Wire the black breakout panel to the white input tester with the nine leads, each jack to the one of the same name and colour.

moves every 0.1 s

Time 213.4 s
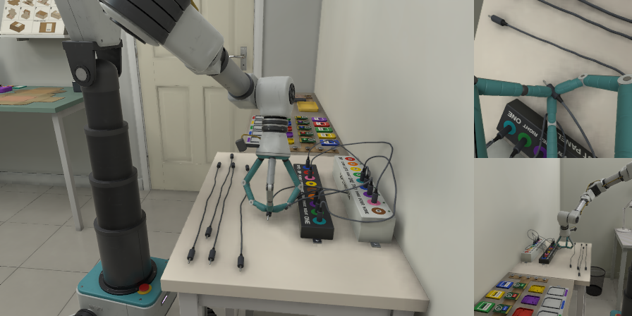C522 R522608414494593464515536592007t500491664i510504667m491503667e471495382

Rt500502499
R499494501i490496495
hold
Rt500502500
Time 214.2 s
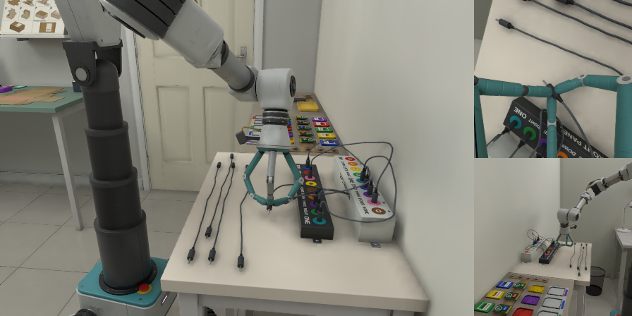C522 R522604415494593465515536592006t500492664i510504668m491503668e471494381

R499457501506511498500
R499444501509515497500e488472472
R498435502511519496500e484468468
R499430502512521495500e481466467
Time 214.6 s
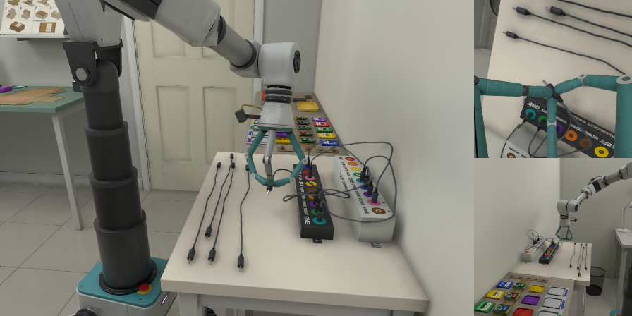C522 R522590415493596473529528592006t500492664i510504668m491503668e468486373

R499427503512523494500e479467468
R500426503512523493500
R504426505511523493500
R510428508511523492500
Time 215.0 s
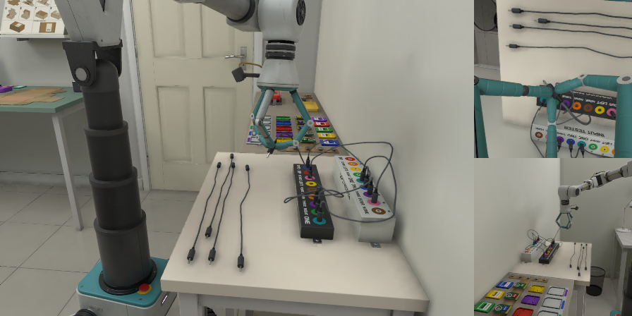C522 R522568417495599487552513585006t500492664i510504668m491503668e461476364

R519432513511523491500
R528437518510523491500
R538445524509522490500e508483504
R547453528509522489500e516485511
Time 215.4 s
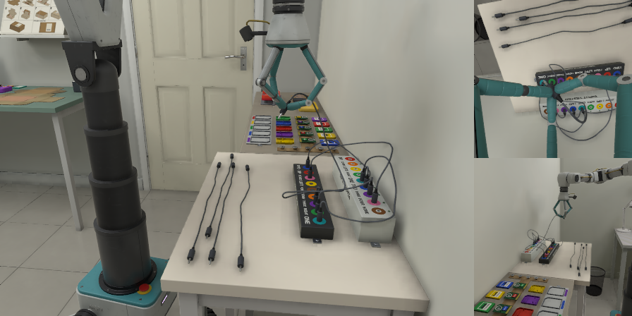C522 R530548422503600498571499570006t500492664i510504668m491503668e460470362

R553463532508522488500
R558471533507523488500
R560478535507523487500
R562483536506522487500
